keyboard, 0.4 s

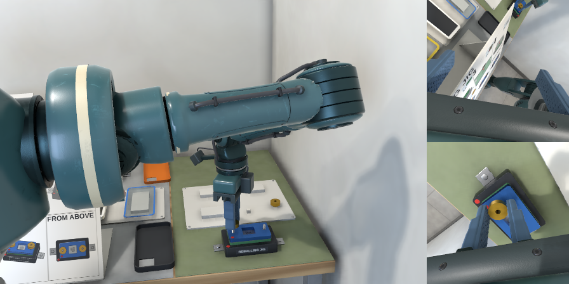R 21 515 829, 0 100 0, 32 0 95, 25. L -482 224 845, 73 68 4, 43 -41 -81, 110. Base. Camera 1435, -1 37 93, 100 4 0

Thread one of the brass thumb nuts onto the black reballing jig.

R> f3 x25
